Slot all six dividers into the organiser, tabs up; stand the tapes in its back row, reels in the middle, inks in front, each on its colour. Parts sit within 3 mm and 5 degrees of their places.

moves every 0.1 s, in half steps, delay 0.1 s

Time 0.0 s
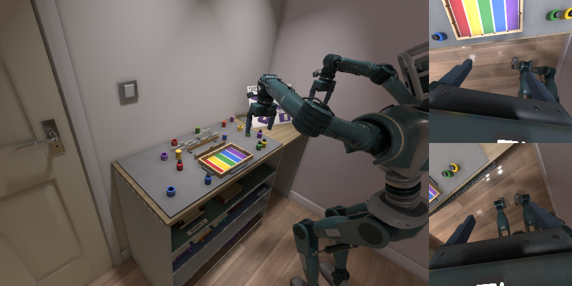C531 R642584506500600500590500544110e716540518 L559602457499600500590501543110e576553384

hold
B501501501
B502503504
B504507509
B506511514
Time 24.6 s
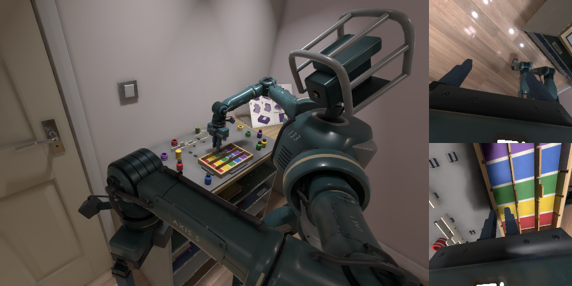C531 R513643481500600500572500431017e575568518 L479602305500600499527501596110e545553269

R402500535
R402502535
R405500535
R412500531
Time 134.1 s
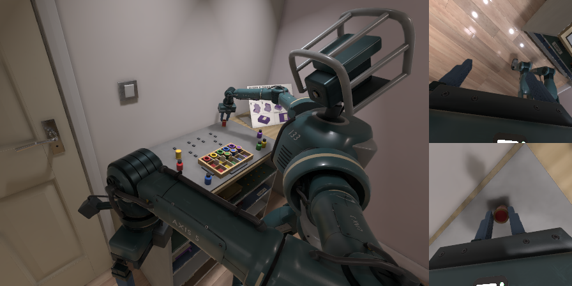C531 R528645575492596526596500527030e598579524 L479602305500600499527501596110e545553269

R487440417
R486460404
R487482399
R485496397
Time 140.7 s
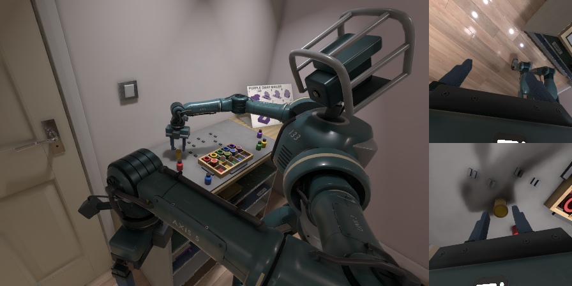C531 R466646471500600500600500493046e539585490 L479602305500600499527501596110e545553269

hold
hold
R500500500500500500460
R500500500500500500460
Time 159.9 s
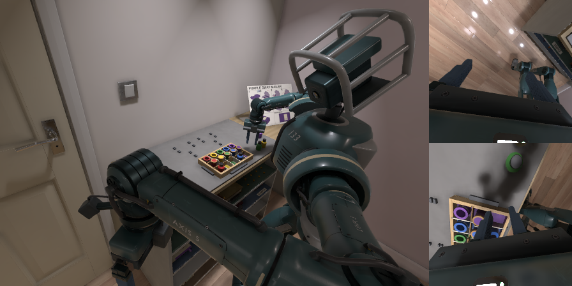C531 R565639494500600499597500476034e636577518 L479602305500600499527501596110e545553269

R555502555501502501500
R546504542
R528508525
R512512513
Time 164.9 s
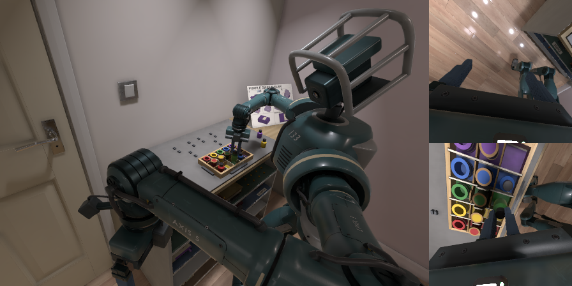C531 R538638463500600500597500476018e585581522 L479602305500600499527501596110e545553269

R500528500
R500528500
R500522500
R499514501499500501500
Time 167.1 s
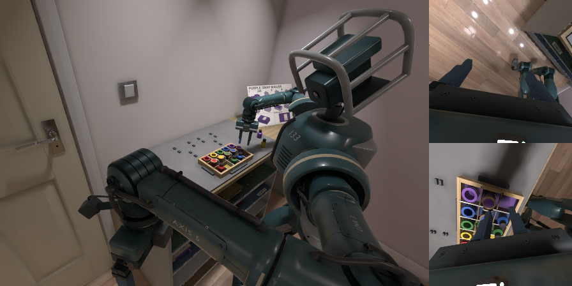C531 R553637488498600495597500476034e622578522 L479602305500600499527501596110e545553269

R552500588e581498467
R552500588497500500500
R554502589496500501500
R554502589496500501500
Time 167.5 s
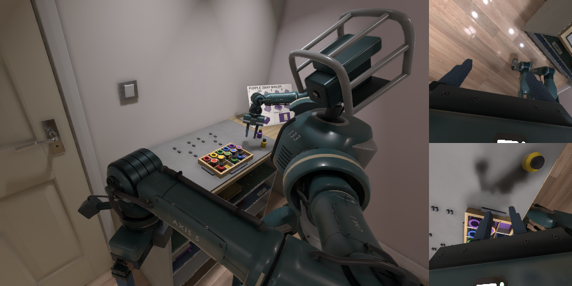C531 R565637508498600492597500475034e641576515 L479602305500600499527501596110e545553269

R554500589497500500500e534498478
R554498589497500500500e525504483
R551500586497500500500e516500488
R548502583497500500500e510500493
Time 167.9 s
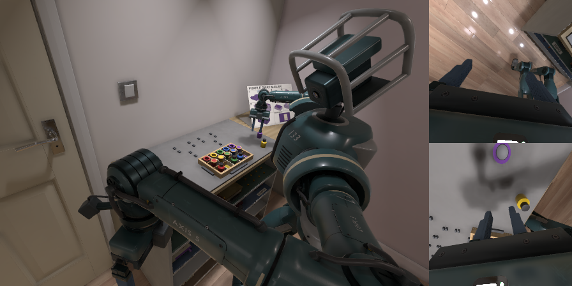C531 R576637527497599489597500475034e649576510 L479602305500600499527501596110e545553269

R540510569497500500500
R531518553
R520520534500500500500
R509514516
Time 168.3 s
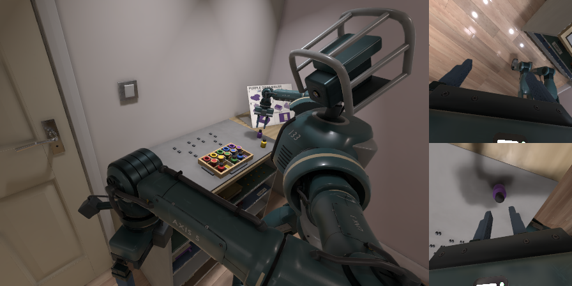C531 R586639544497599486597500475034e650576509 L479602305500600499527501596110e545553269

R503508506
hold
hold
hold
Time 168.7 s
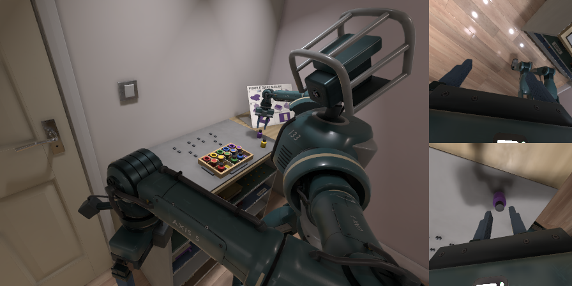C531 R586641545497599487597500475034e650576509 L479602305500600499527501596110e545553269

R500506500
R500514500
R500522500
R500524503
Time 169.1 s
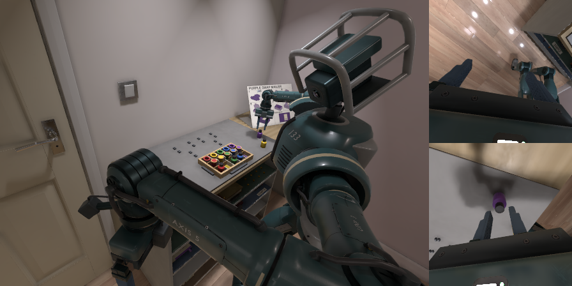C531 R586643545497599487597500475034e650576510 L479602305500600499527501596110e545553269

R501518501
R500508500
hold
hold
R500502500500500500466
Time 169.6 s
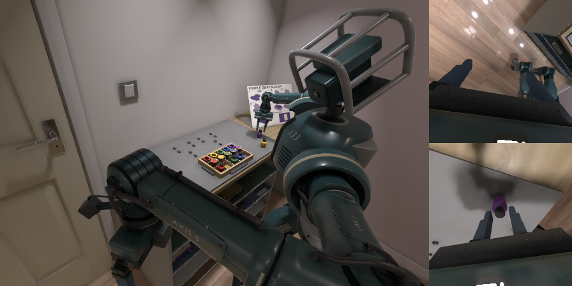C531 R586646545497599487597500475034e649576510 L479602305500600499527501596110e545553269

hold
R500500500
hold
hold
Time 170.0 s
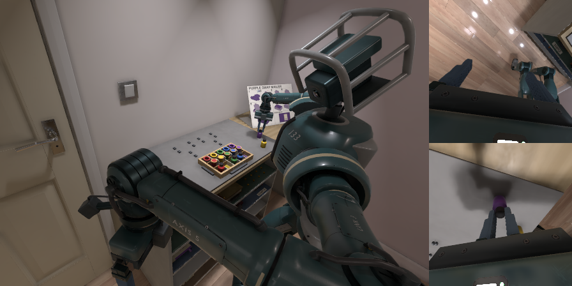C531 R586646545497599487597500475018e649576510 L479602305500600499527501596110e545553269

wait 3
R497488494
R491472484
R481450461e512506492
R469438439
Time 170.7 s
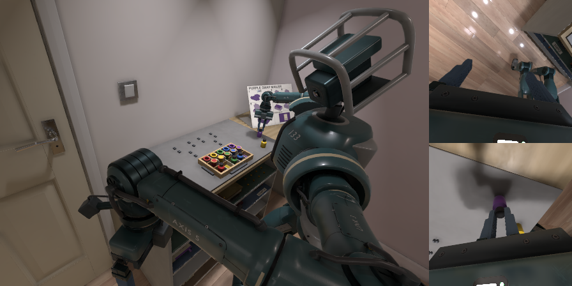C531 R586643543497599487597500475017e649575510 L479602305500600499527501596110e545553269

R460452420
R457476407
R452492403
R450498403e479508516
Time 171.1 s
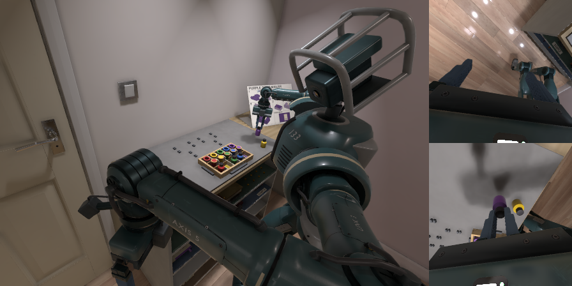C531 R578634527497599487597500475017e651575509 L479602305500600499527501596110e545553269

R450500400499498501500
R452500403
R452500403
R451500404499500499500
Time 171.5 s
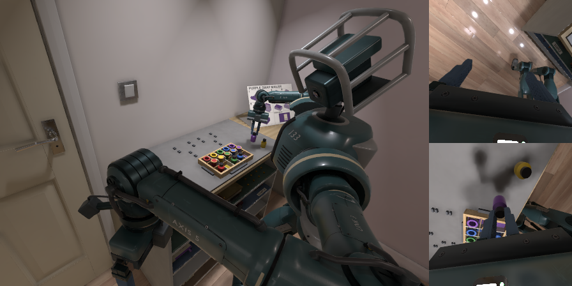C531 R567633505496599487597500476017e645576513 L479602305500600499527501596110e545553269

R454500410
R460502420
R472508442
R483514464
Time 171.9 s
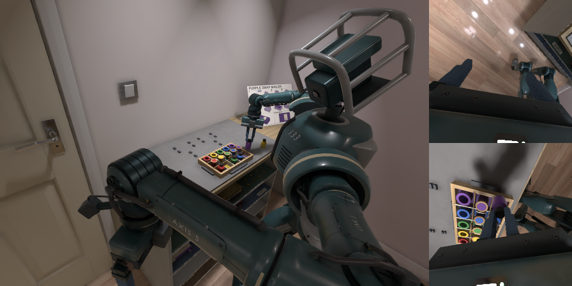C531 R557634486497599487597499476017e629577520 L479602305500600499527501596110e545553269

R491518481
R497516494
R499510499
hold
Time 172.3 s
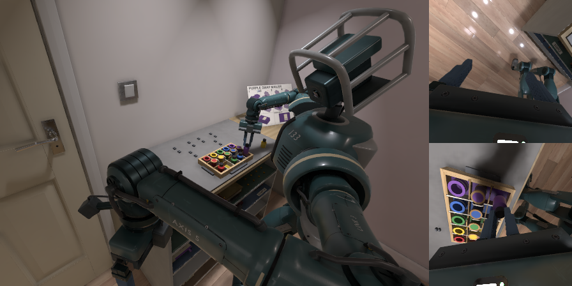C531 R555637480497599486597500476017e624578522 L479602305500600499527501596110e545553269

hold
hold
R501504501
R501512501
R501522501
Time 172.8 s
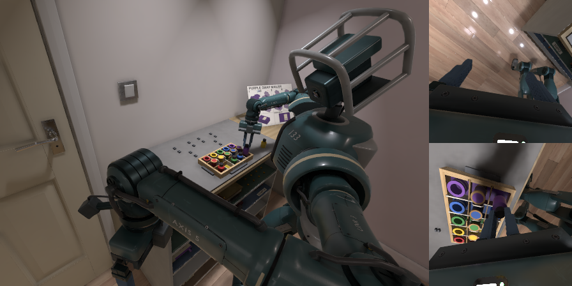C531 R555638480497599486597500476018e624578522 L479602305500600499527501596110e545553269

R501528501
R500526500
R500522500
R499512501
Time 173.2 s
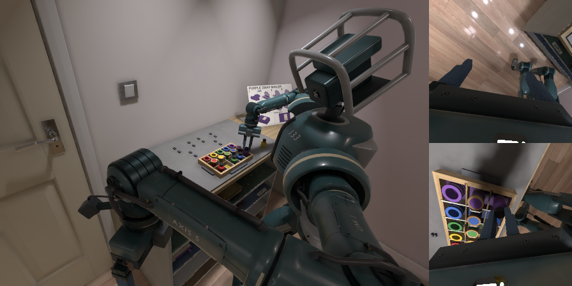C531 R555643481497599486597500476018e623578522 L479602305500600499527501596110e545553269

R500506500499500501510
R500502500499500501508
hold
hold
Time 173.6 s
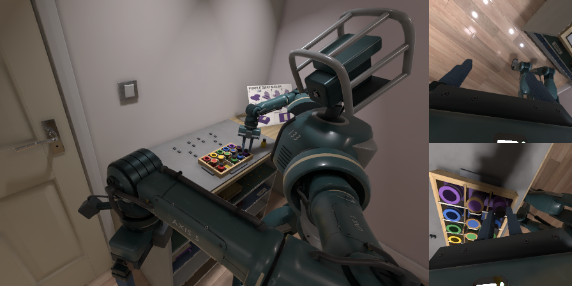C531 R555645481496599486597500476026e624578522 L479602305500600499527501596110e545553269

hold
hold
R500488500
R500478500
R503474503
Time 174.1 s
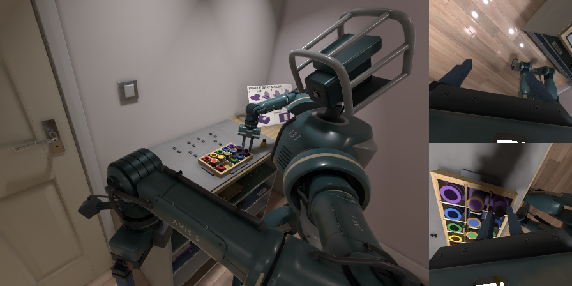C531 R555643481496599486597500476026e624578522 L479602305500600499527501596110e545553269

R507474507501498499508
R522484521504500499500
R538496539504500499500e557498483
R554500557506500497500
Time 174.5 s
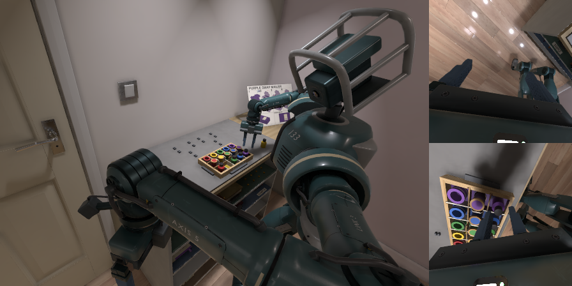C531 R558639484497599488597500476034e628577521 L479602305500600499527501596110e545553269

R563500570507502499500
R570500574509502498500
R570502574509500498500e578488449
R567502574509500498500e568492450
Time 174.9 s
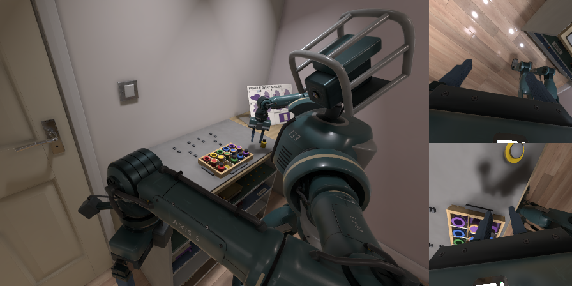C531 R574639501498600494597500476034e650574509 L479602305500600499527501596110e545553269

R563500570509500498500e555492453
R555502558509500498500e539492462
R542504543
R524508527504502499500
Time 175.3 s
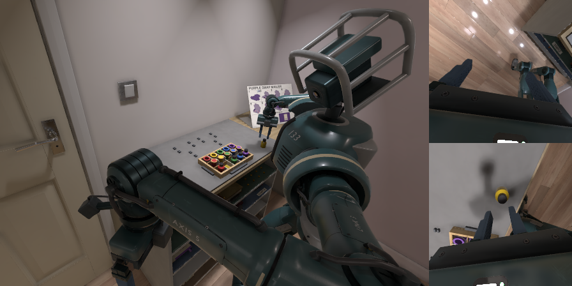C531 R585639513499600499597500476034e658573502 L479602305500600499527501596110e545553269

R512512513
hold
hold
R500500500
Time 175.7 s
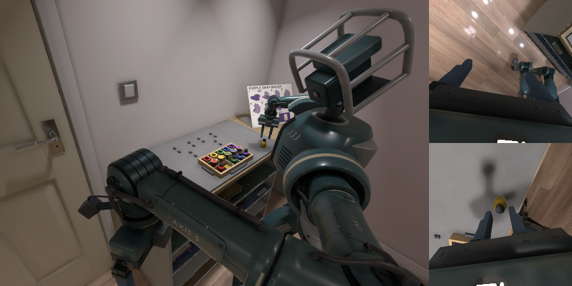C531 R587641516500600500597500475034e660572500 L479602305500600499527501596110e545553269

hold
R500502500
R500506500
R499514501
R500520500
R500524500
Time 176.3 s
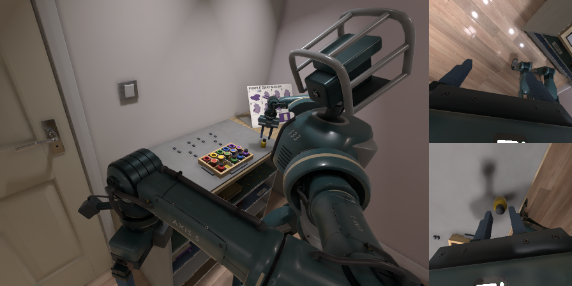C531 R587643516500600500597500475034e659572501 L479602305500600499527501596110e545553269

R500518500
R499510499
hold
R500500500
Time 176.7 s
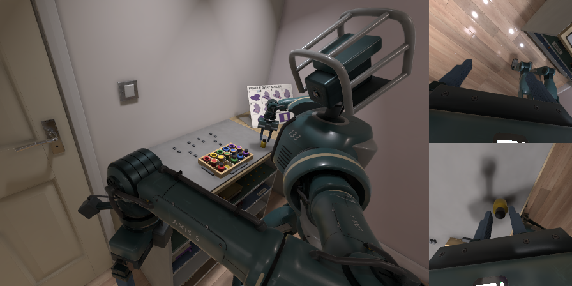C531 R587646516500600500597500475034e659572501 L479602305500600499527501596110e545553269

R500500500500500500466
hold
R500500500
hold
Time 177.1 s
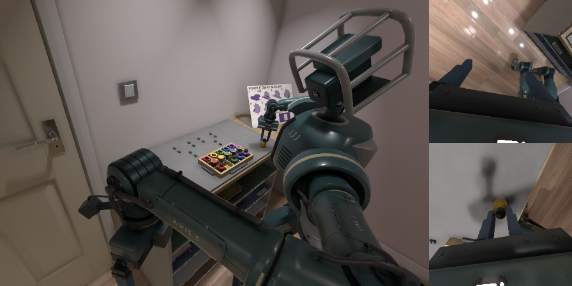C531 R587647516500600500597500475020e659572501 L479602305500600499527501596110e545553269

hold
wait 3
R497492497
R493482493
R481462482e494508505
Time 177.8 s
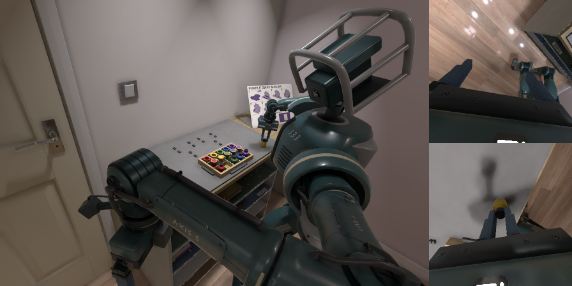C531 R587646516500600500597500475018e659572501 L479602305500600499527501596110e545553269

R468442470e489512512
R454432458500498500500
R443430446
R438442440
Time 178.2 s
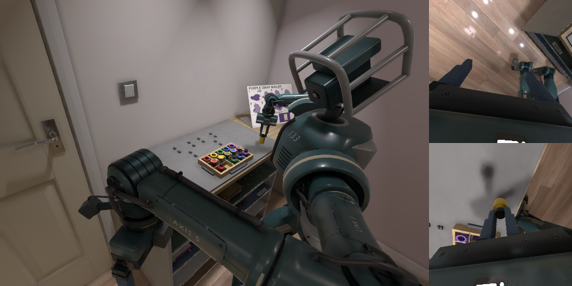C531 R579633508500600500597500475018e653574507 L479602305500600499527501596110e545553269

R438460437
R437478436
R438492437
R438500437
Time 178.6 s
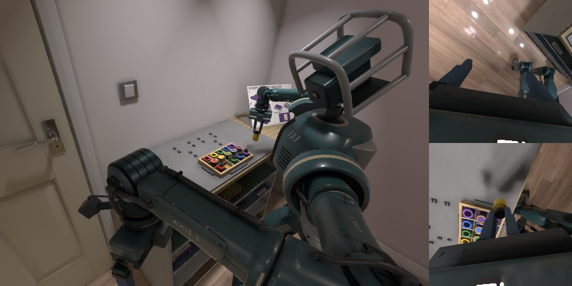C531 R567625496500600500597500475018e640575516 L479602305500600499527501596110e545553269

R438500435
R439500436
R439500436500498500500e380510519
R441500435e381504508
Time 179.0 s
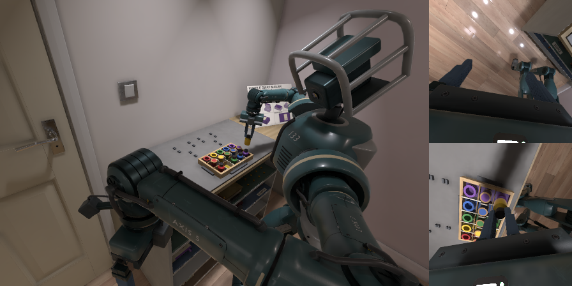C531 R554625482500600500597500475018e616578524 L479602305500600499527501596110e545553269

R440500433e383504498
R441500435e386506487
R442502436e392506479
R448508439
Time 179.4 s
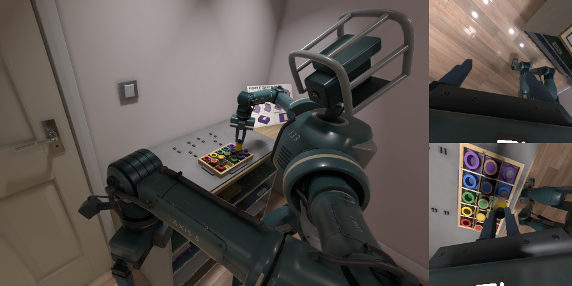C531 R541625467500600500597500476018e590580524 L479602305500600499527501596110e545553269

R457518450
R468532464
R479544476
R488544487
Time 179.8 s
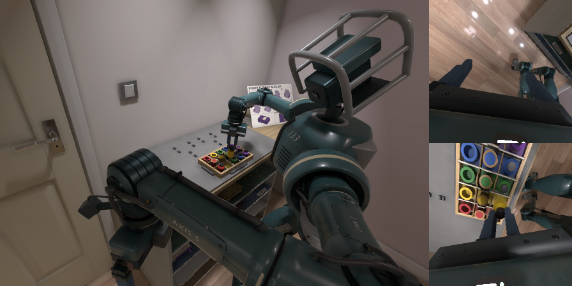C531 R531629456500600500597500476018e573582519 L479602305500600499527501596110e545553269

R497538494
R500524500
R500512500
hold
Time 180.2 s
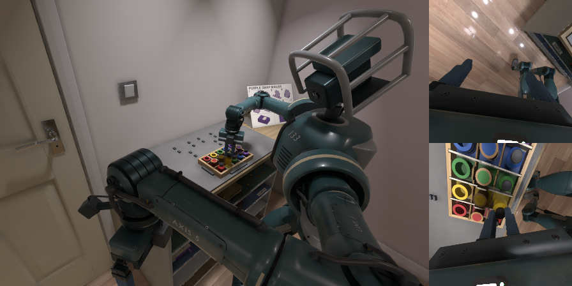C531 R530637454500600500597500476018e572586517 L479602305500600499527501596110e545553269

hold
hold
R500504500
R500512500
R500524500
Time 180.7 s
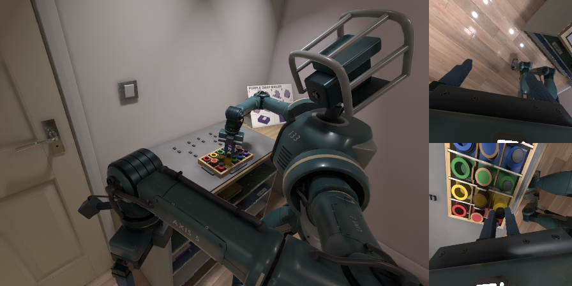C531 R530638454500600500597500476018e572586517 L479602305500600499527501596110e545553269

R500530500
R500528500
R500522500
R500514500
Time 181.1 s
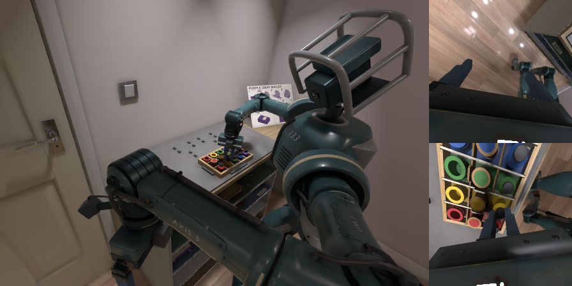C531 R530643454500600500597500476018e572589517 L479602305500600499527501596110e545553269

R500506500500500500510
R500502500500500500508
hold
hold
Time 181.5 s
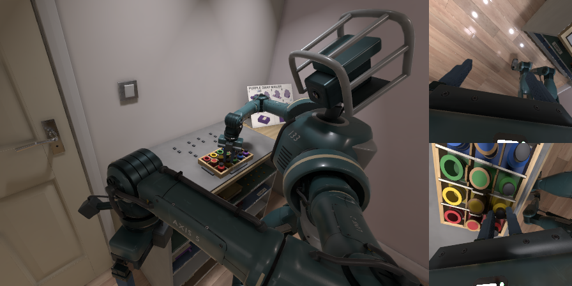C531 R530645454500600500597500476027e572590517 L479602305500600499527501596110e545553269

hold
hold
R500490500
R500478500
R501454501
